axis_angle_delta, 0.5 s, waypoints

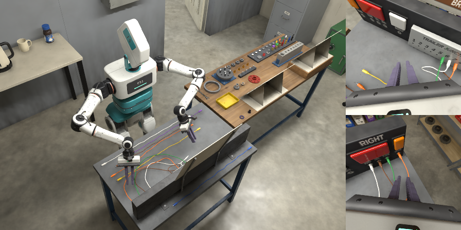R 574 -389 101, 41 -29 -86, -57 -82 0, 19. L 566 142 102, 44 20 -87, 57 -82 10, 19. Base. Camera 1400 -822 1716, -50 45 -74, 63 77 4

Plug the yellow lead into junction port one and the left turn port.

right position: -7.3 -0.7 -1.6; rotation: 0.00 0.01 -1.00 33.4
left position: -6.5 10.9 -1.7; rotation: 0.09 0.09 0.99 33.3
base: 0.0 0.0 0.0
